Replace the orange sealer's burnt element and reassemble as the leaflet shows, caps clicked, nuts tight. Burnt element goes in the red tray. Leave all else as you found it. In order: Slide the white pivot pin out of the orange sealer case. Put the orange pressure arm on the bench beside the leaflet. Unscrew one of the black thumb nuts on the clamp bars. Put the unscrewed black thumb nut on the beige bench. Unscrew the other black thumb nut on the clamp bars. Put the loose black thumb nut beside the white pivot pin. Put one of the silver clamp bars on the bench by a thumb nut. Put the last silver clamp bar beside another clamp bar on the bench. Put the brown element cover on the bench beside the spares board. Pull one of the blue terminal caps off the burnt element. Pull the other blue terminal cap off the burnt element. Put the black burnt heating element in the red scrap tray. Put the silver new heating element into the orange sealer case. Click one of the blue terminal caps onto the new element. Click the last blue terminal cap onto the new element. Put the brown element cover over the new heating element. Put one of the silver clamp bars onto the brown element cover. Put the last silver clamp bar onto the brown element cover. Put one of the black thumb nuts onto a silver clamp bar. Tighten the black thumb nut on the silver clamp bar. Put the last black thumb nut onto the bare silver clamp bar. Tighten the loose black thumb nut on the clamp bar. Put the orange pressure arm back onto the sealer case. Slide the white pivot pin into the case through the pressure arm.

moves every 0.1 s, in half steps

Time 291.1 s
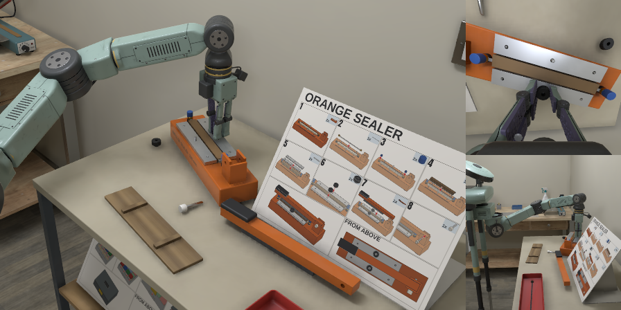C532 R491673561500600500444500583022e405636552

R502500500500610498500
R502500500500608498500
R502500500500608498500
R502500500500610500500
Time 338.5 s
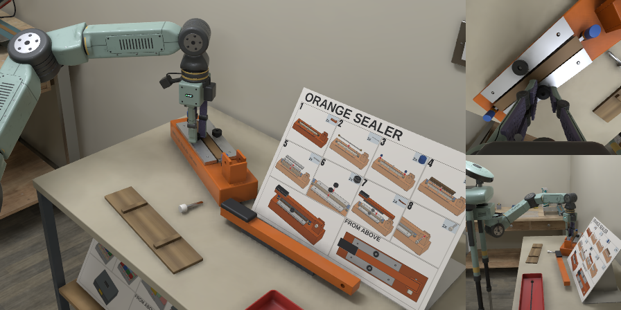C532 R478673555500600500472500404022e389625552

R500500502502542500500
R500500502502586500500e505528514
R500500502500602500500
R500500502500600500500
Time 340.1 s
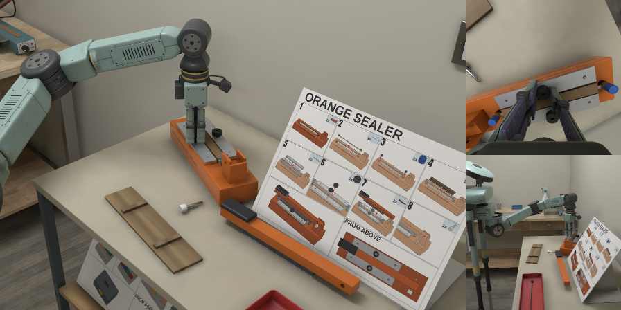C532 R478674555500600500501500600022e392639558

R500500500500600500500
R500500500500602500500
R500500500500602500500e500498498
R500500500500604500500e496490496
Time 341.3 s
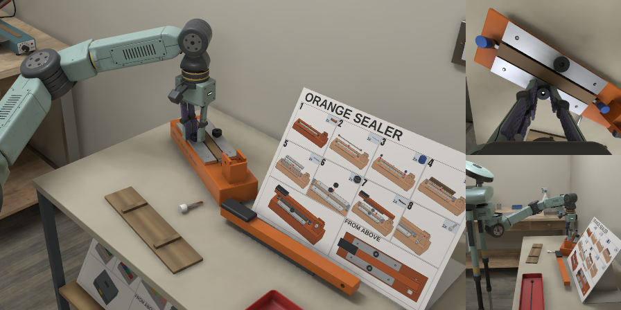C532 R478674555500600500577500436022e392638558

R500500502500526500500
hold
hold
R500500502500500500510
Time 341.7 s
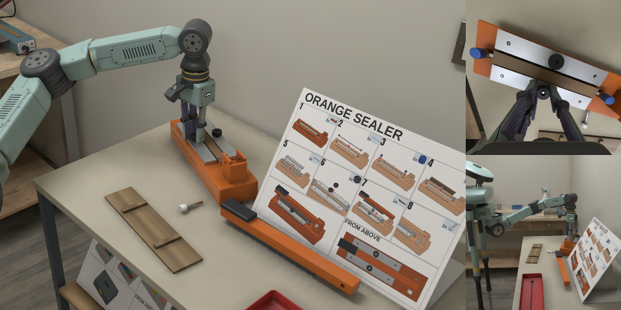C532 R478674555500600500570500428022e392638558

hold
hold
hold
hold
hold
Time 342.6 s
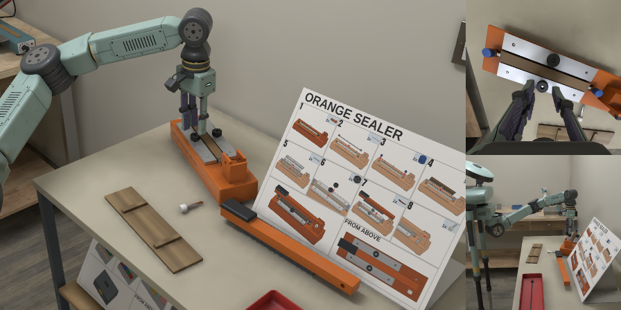C532 R479665554500600500570500429032e394634555

R526428457498480500500
R537444440498472500500
R544466430498466500500
R545484427498466500500
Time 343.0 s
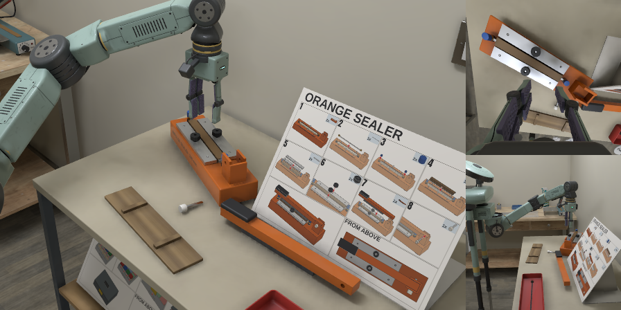C532 R486653542500600498583499445044e403627548

R543496428496466498500
R545504425496466498500
R545510427496466500500
R547514425496464500500
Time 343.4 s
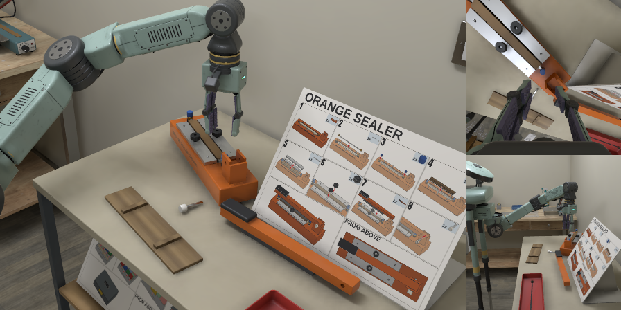C532 R497653526501600496595498469044e413625542

R545516427496464498500
R545518427496466498500
R545520427496466498500
R545520427496464498500
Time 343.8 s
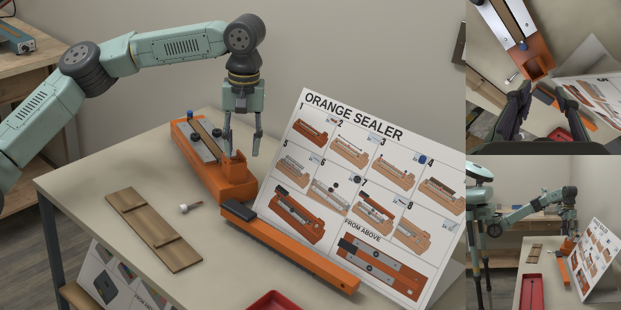C532 R507657510502600493600497495044e422625535

R545520425496464498500
R545520427498466500500e540498456
R547520425498466500500e540504454
R547518425496464498500e546520457
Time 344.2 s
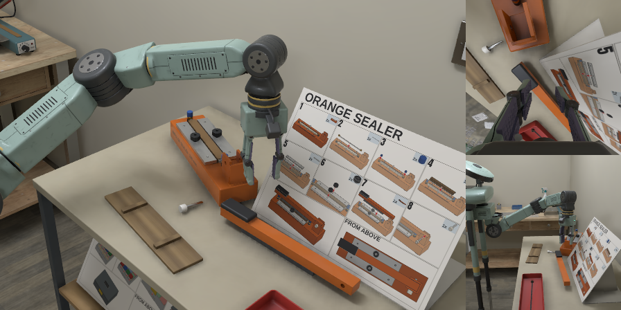C532 R517661493504600492598498522044e432626525

R544518430496466498500e546522457
R545520427496466498500
R547520425496464498500
R545520427496464498500
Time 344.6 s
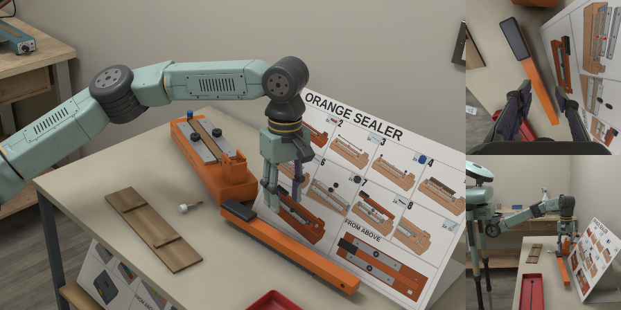C532 R527666477507599491588498547044e442630514

R545520427498466498500
R544520432498468498500
R538524438498472498500
R530530453498478498500
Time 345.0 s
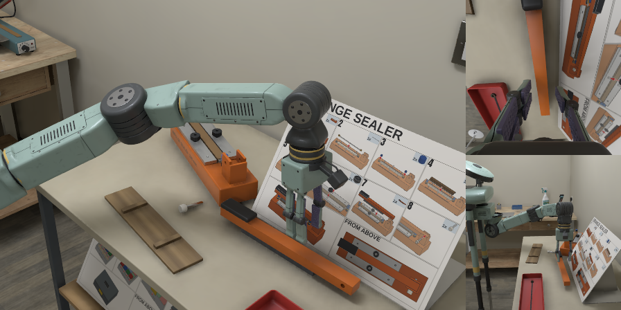C532 R537670462509599491574499568044e450633500

R517530472498486498500
R509526487
R504514496500498500500
hold
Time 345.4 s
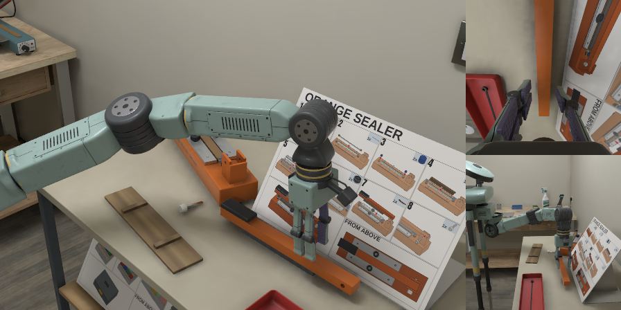C532 R539676458510599491569500572044e452636497

R500500500
hold
R498500502
R487502513502500502500
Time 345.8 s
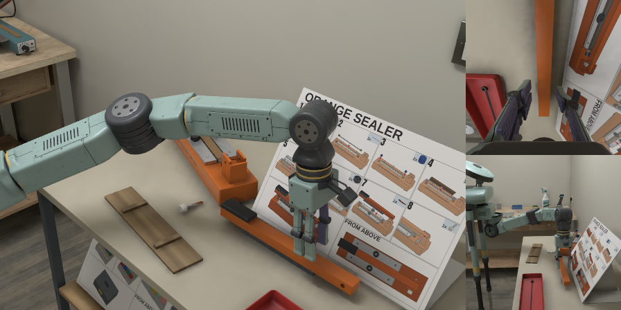C532 R539676458510599491569500572044e451636497

R474502527507500505500
R462504540509500509500
R454508547511500513500
R460516542509498511500
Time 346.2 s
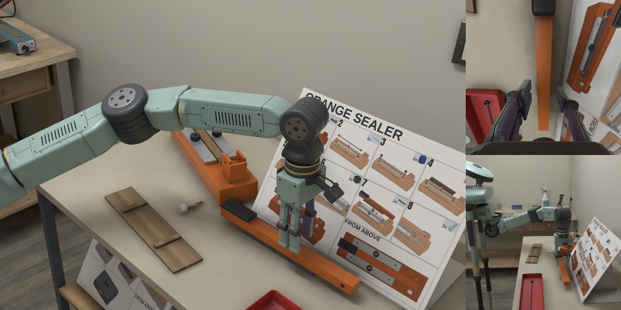C532 R532677466504600497569499573044e448634504

R471524529507500507500
R485530513503500506500
R496532504
R500528500
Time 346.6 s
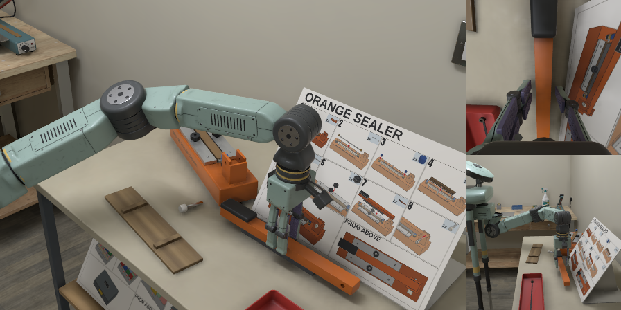C532 R528683470500600500568500573044e447635509

R500520500
R500512500
R500506500
hold
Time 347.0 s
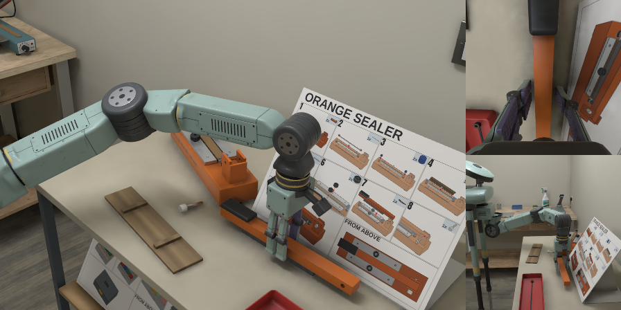C532 R528686470500600500568500573044e447637510

hold
R500500500500500500476
hold
hold
hold
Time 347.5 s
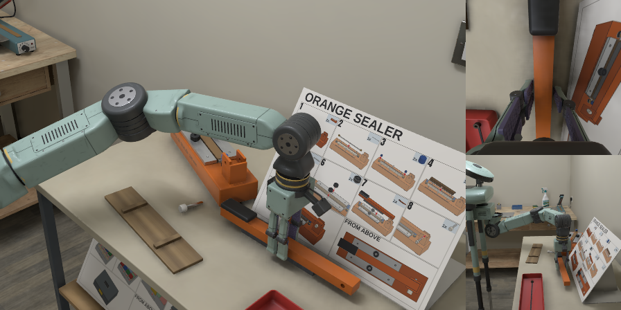C532 R528686470500600500568500573033e447637510

hold
hold
hold
hold
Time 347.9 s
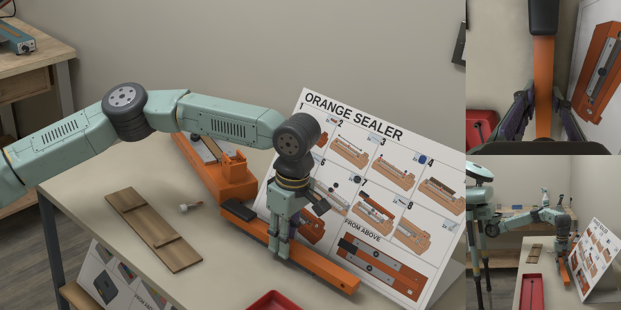C532 R528686470500600500568500573028e447637510

R500500500500500500490
hold
hold
hold
hold
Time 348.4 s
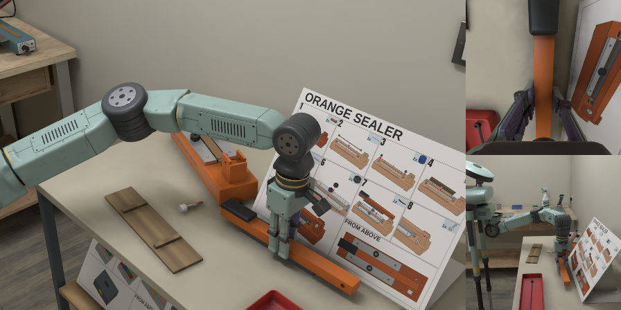C532 R528686470500600500568500573027e447637510

R500478500
R498452502
R497422506
R493404515502502500500
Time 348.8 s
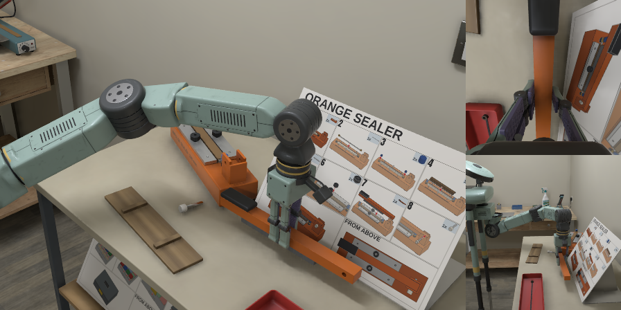C532 R527677471500600499568500573027e446633508

R488398525502504500500
R481402536500506500500
R473418555500508500500
R467432571500508500500
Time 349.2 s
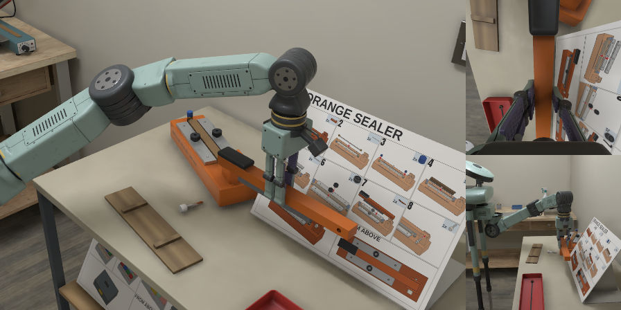C532 R523656479501600500572500569027e442624508

R461448580500510500500
R456462589500512502500
R455480593500512502500
R457492593500512500500
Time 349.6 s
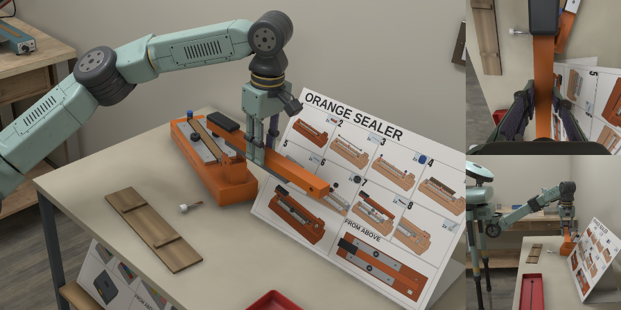C532 R514648498501600499578500563027e432620520

R455502597500512502500
R453508597500512502500
R455512595500512502500
R455514593500512500500
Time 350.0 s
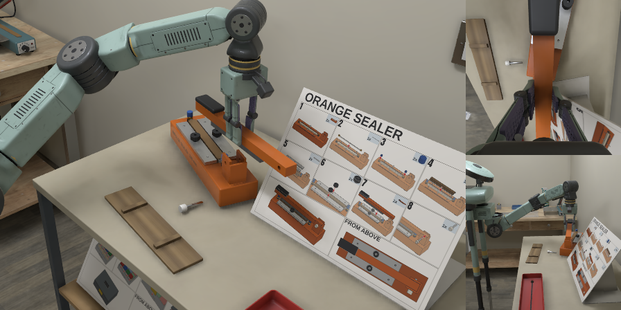C532 R504650519500600499583500555027e420621534

R455514593500512500500e444504546
R457514593502512502500
R456512591502512502500
R456514591500512500500
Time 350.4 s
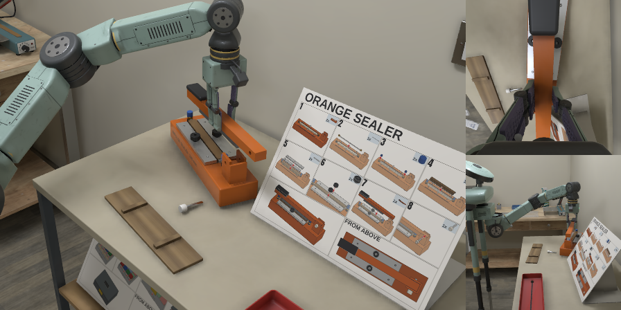C532 R494653539500600500589500546027e409623543

R461520578500510500500
R470526563500508502500
R483526536
R492522517502502500500
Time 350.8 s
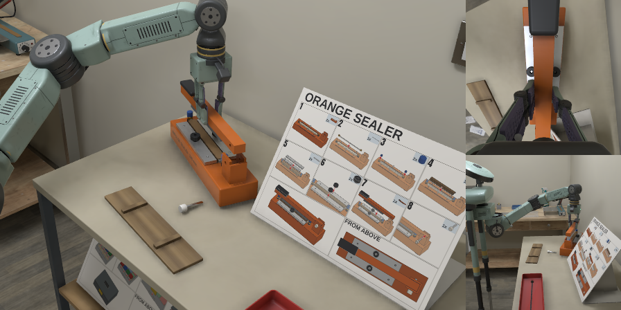C532 R487658553500600499591501541027e402627549

R496512504
hold
R500498500
hold
hold
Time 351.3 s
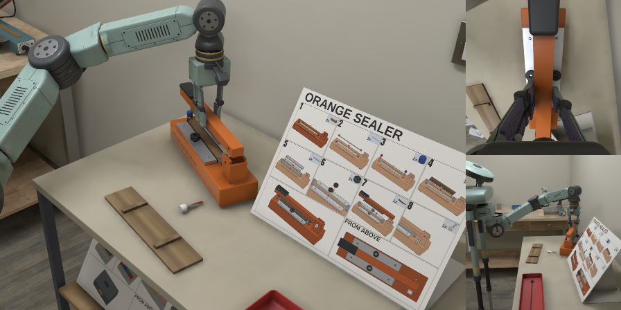C532 R487661554500600499591500540027e400628550

R500500500
R498504502
R498510502
R500514500
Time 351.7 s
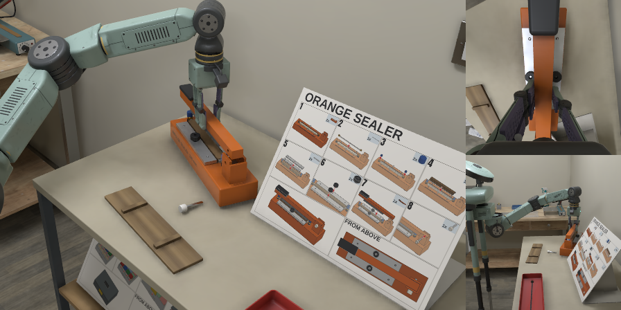C532 R486663554500600499591500541027e400628551

R500516500
R500516500
R500516500
R500514500
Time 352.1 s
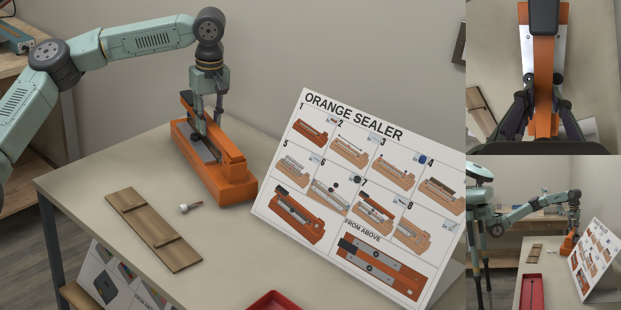C532 R487666554500600499591500541027e399630552

R500512498
R500510498
R500506498
R500504500
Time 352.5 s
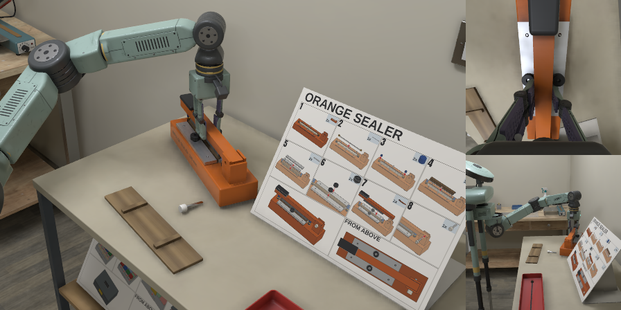C532 R487669554500600499591500540027e399631552

hold
hold
hold
R500500500500500500510
hold
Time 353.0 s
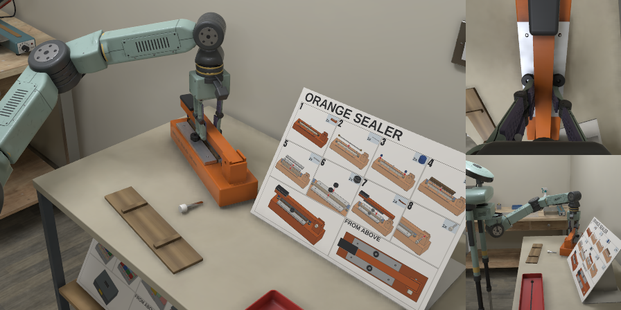C532 R487669554500600500591500541028e399632552

hold
hold
hold
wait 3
R500480498
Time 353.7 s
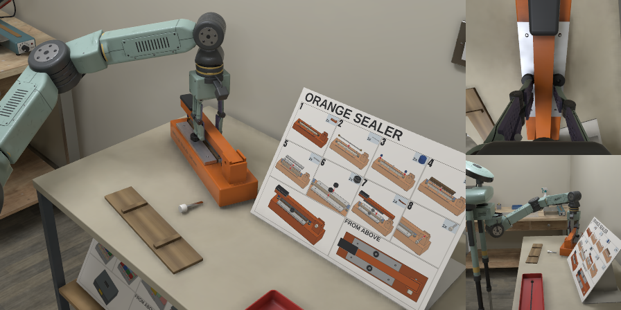C532 R487669554500600500591500541038e399632552

R500458498
R500438496500502500500
R497430492500506502500
R494438478498516502500
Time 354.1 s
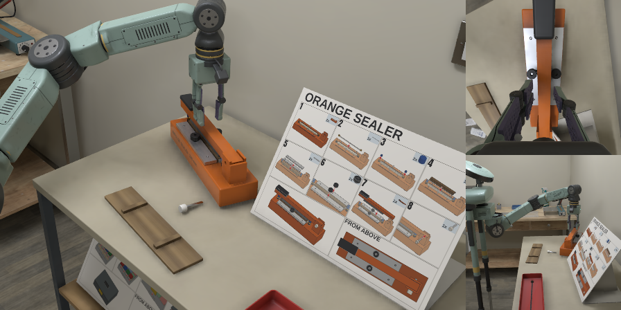C532 R486657553500600499592500539038e401626549

R491456467498526500494
R490480461498532500500
R488500457498534500500
R488516455496536500500
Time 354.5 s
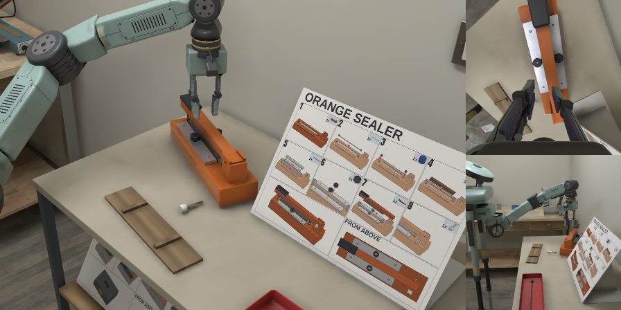C532 R484652544500600498599501517032e401625548

R488524455496536502500
R488530455496534502500
R488534455496536500500
R488534457496536500500
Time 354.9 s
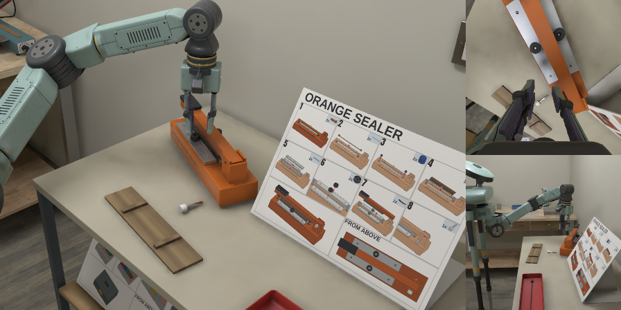C532 R481658534498600496599502489031e399629551

R488534457496534502500
R488536455496534502500
R488536455496536500500
R488536455496536500500
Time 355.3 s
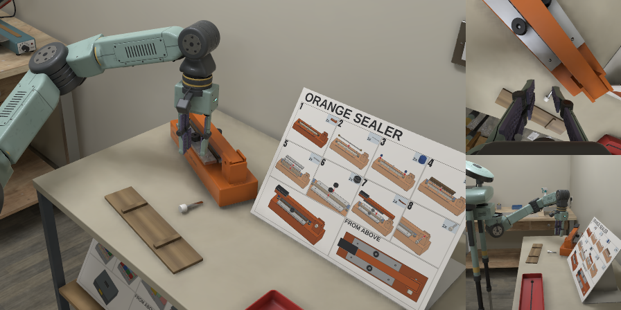C532 R479666525496600495593502463031e400634553

R488534455496534500500
R490534457496534502500
R490534457496536502500
R488536455496536500500
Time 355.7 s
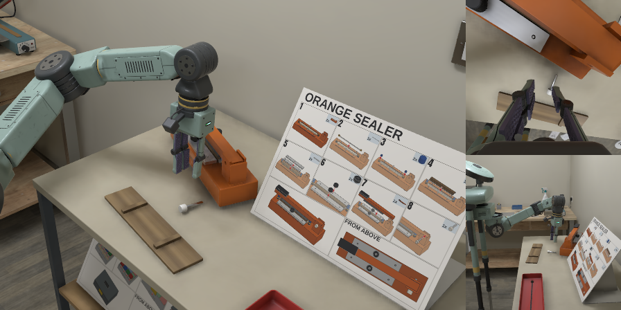C532 R476674515493600494579501439032e402639555

R488534459496532500500e502502500
R488530463498530500500e499482494
R491524469498524500500e502490496
R494516478498518500500
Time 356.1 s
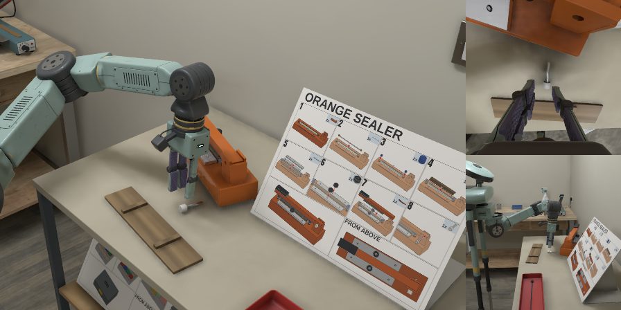C532 R474680506492600494564501423031e402639554

R497510486498512500500
R497506492
R500502498
hold
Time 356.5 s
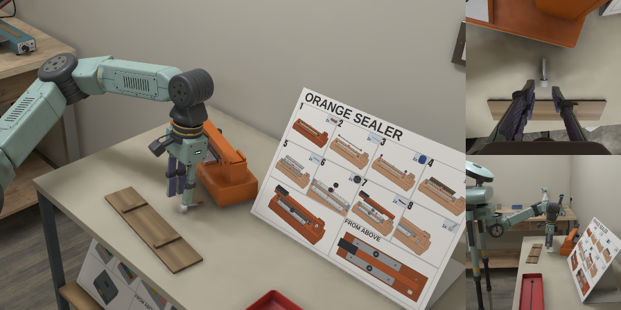C532 R474682504492599494560500420032e403640554

hold
R502512500
R502524500500502500500
R502528500
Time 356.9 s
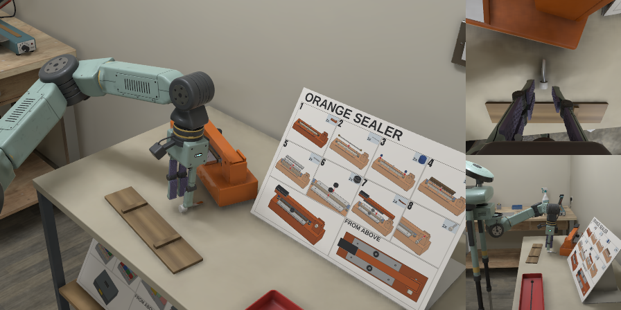C532 R474684504492599494559500419032e403641555

R500526500
R500520500
R500516500
R500510500
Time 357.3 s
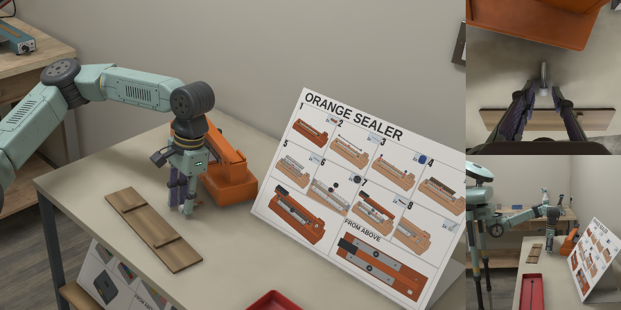C532 R474689504492599494559500419031e404643555

R500504500
hold
R500500500500500500479
hold
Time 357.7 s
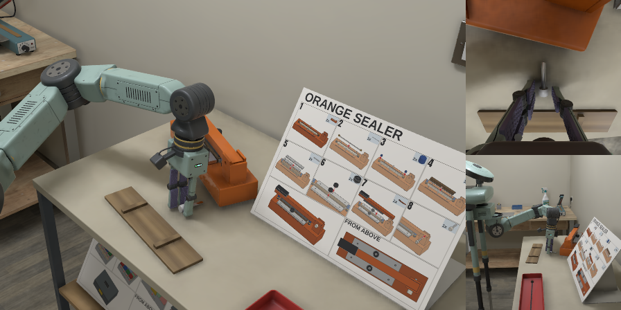C532 R474690504492599494559500419028e403644555

hold
hold
hold
hold
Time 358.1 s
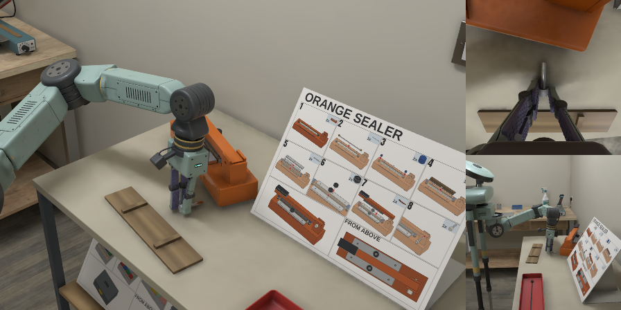C532 R474690504492599494559500419017e403644555

R500500500500500500493
R500500500500500500504
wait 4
R502480500
R502458502500502500500
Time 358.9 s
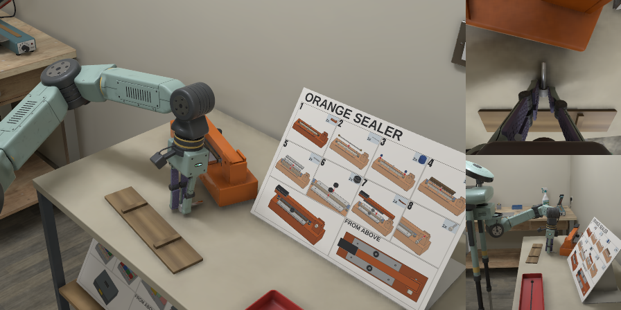C532 R474688504492599494559500419016e404643555

R509438509502510496500
R518428516505516491500
R524434522505520491500
R526446522505522491500
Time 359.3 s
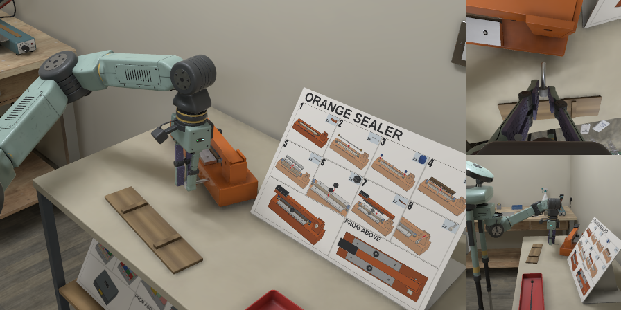C532 R478674508496600497550499413016e405637553

R520464520505518491500
R515476515505512493500
R517486510
R517496508
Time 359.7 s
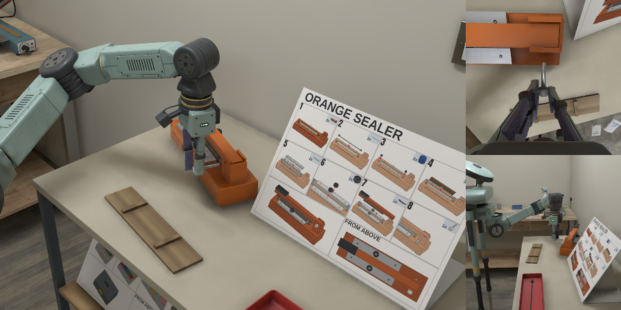C532 R481668511500600500541500409016e406635551

R511502505
R504502502500500498500
hold
hold
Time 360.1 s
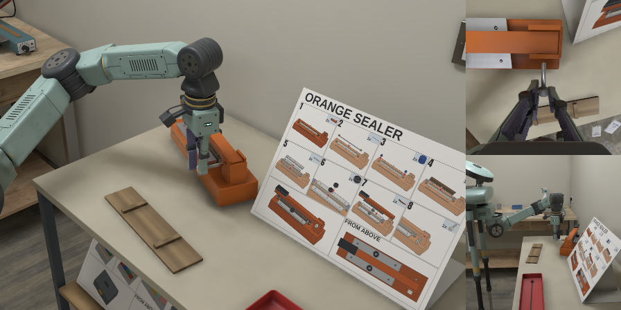C532 R483668512501600500541500409016e407636551

R504500502
R508500503
R511500505
R511500505
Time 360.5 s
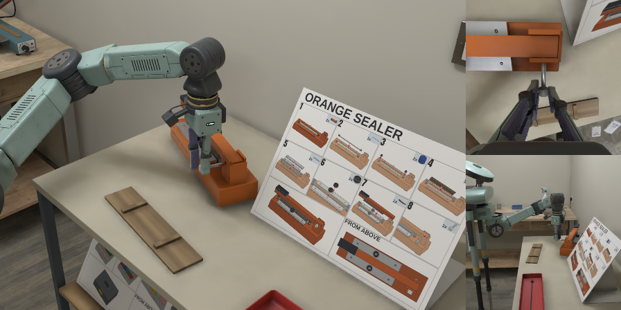C532 R485668512501600500541500409016e408636551

R511500505
R513500505
R517500506
R519500508
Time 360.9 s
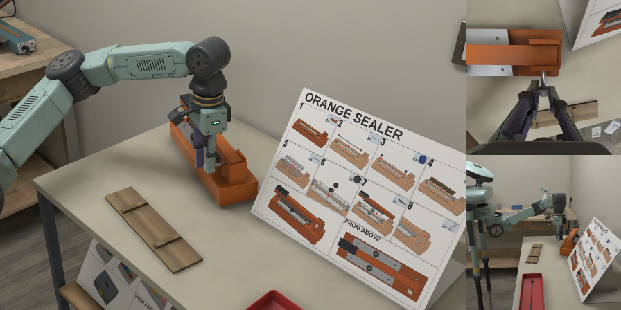C532 R488668514500600500541500409016e410636550

R519500508
R517500506
R513500505
R506500503500500500510
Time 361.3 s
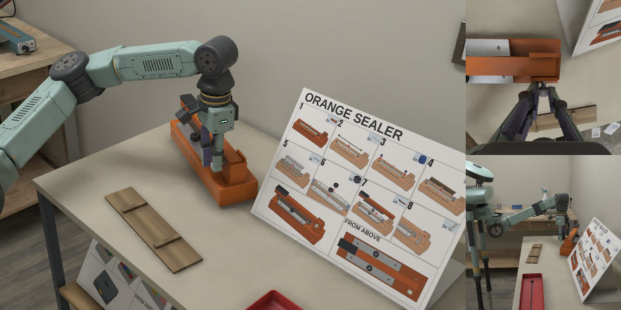C532 R491668515500600500541500409016e412636548

R502500502500500500508
hold
hold
hold
hold
